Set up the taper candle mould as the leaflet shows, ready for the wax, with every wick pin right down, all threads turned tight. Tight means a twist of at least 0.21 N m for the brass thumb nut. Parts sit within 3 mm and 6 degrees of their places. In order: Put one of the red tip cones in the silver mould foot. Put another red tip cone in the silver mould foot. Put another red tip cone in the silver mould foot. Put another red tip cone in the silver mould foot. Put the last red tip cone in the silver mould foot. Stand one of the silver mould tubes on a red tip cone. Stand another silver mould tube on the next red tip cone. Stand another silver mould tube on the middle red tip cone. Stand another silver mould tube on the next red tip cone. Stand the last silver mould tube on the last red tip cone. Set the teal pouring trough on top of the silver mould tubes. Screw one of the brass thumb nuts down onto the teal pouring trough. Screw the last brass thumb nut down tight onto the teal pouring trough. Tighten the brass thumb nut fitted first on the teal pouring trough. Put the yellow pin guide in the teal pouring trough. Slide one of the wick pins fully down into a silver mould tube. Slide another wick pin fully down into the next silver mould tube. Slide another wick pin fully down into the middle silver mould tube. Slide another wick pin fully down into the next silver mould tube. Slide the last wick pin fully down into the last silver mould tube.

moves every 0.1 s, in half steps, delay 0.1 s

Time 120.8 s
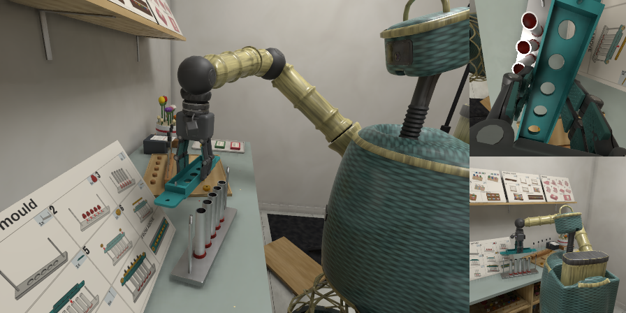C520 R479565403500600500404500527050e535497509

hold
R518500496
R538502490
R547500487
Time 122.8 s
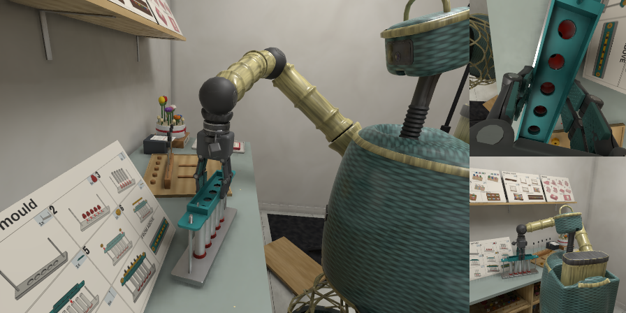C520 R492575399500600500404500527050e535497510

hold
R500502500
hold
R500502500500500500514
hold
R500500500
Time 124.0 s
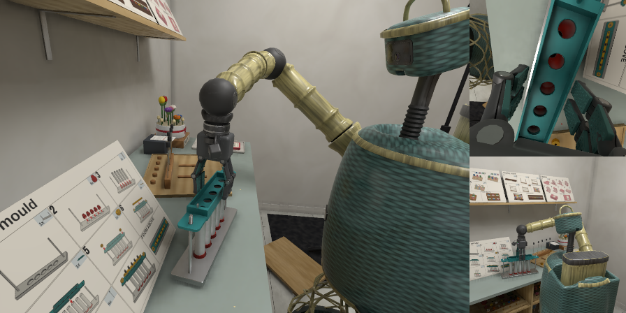C520 R492575399500600500404500527064e535496510

R500440503
R500430517500494500500
R496438538500488500478
R490458568500482500500
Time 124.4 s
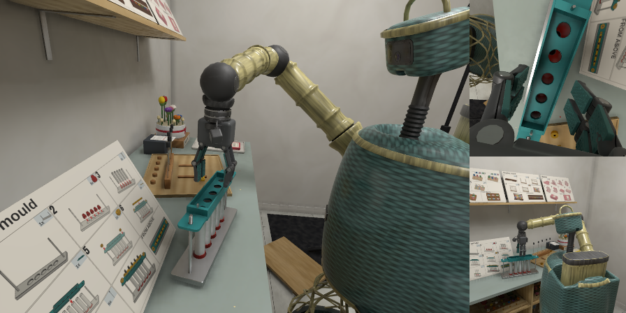C520 R492564402500600500403500524064e540494514

R488478592500474500500
R487500602501468501500
R487516602501464501500
R486528601501464499500
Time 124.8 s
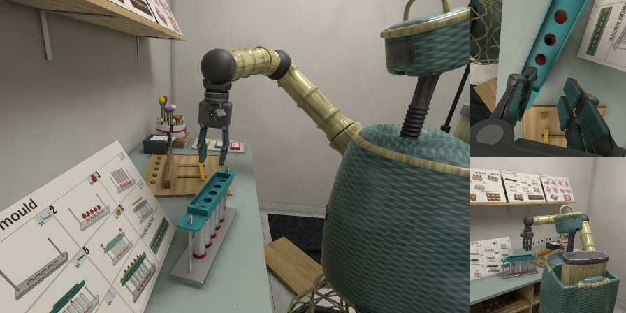C520 R489560422499600500400499504042e546501531

R486536598501466499500
R484544596503466500500
R484548594501466501500
R484552591501466501500
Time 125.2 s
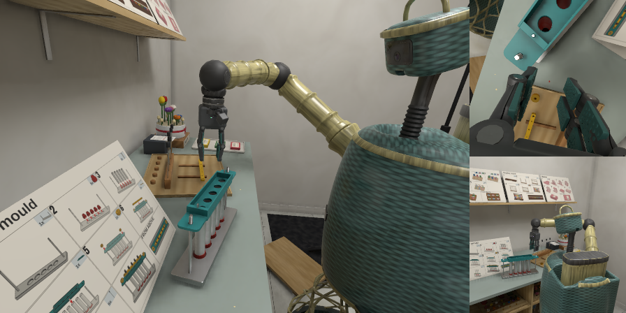C520 R486569443500600500403500477042e551513547

R484556588503466500500e522562558
R484560579501464499500
R485564572501464499500
R488562558501470501500
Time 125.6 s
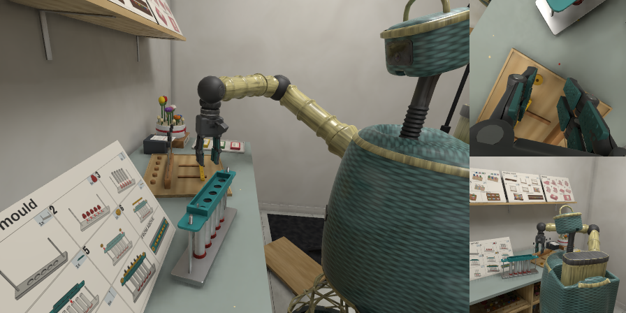C520 R482581461500600499412500452042e556526559

R491558544501478501500
R493546527501486501500
R497534511500494500500
R500518503500498500500
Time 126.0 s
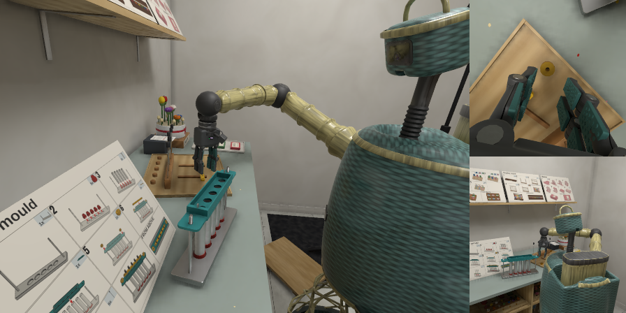C520 R480592470500600500420500440042e558533563

hold
hold
hold
hold
R501524501
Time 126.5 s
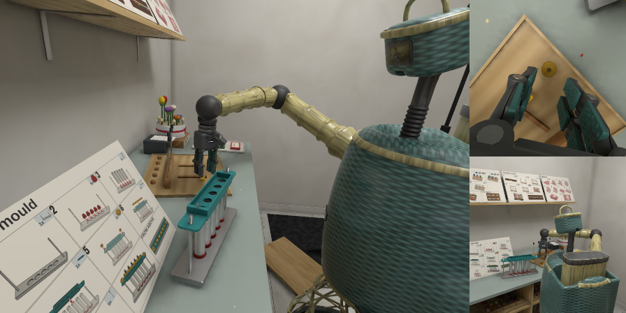C520 R480594470500600500421500439042e558533563

R501546501
R501554501
R501546499
R501534499e493520502
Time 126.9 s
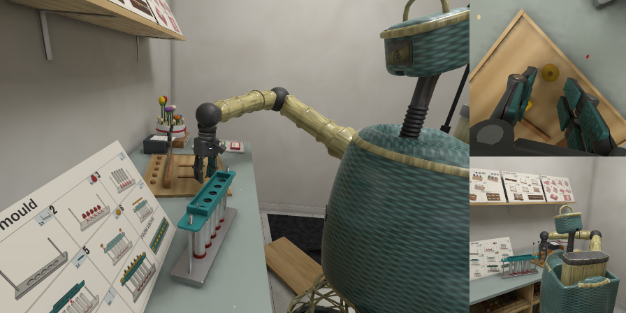C520 R480603470500600500421500439042e557537564

R500526500e494520503
R500514500
R500504500
hold
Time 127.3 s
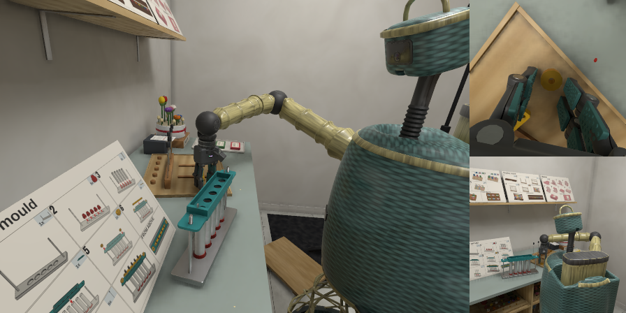C520 R480608470500600500421500439042e556540564

R499500499500500500482
hold
hold
hold
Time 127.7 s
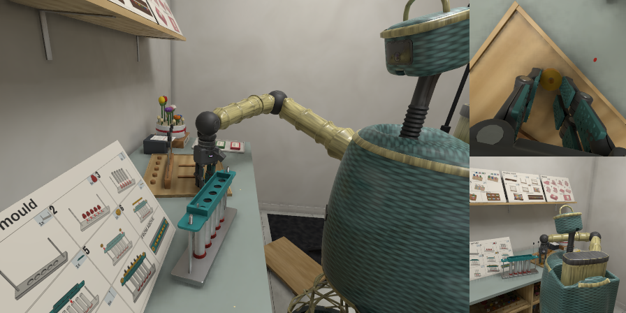C520 R480608470500600500421500439029e556540564

R501486499
R500466500500500500492
R500456500
R501462499
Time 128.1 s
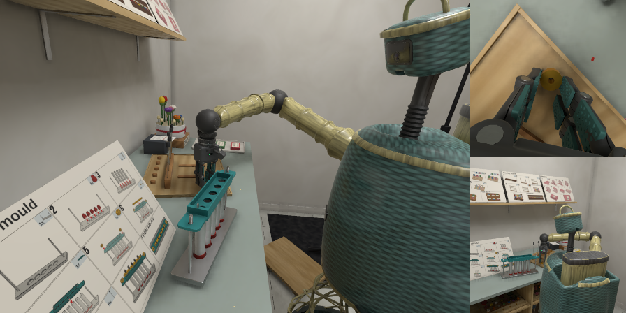C520 R480603470500600499421499439029e557537564

R500476500
R500488500
hold
hold
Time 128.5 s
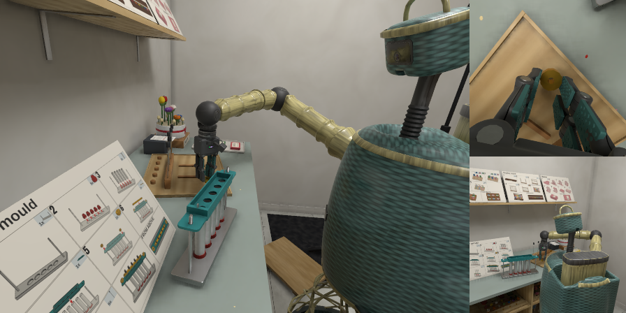C520 R480599470500600500421500439029e557535564

R501470496500496500500
R503440491500490500500
R508416483501482501500
R512408476501474499500e498466484
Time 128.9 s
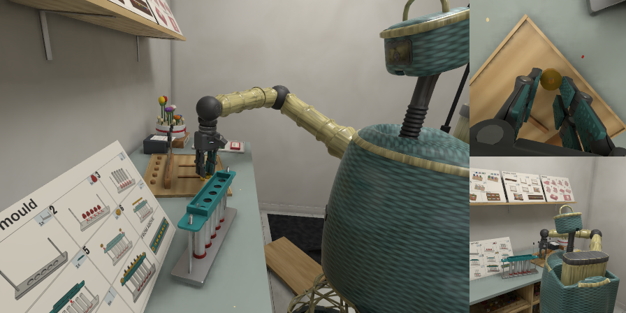C520 R481590469500600500424499435029e558530562

R515402467501468499500
R516404463500468500500
R519406457500470500500
R522410454500472500500
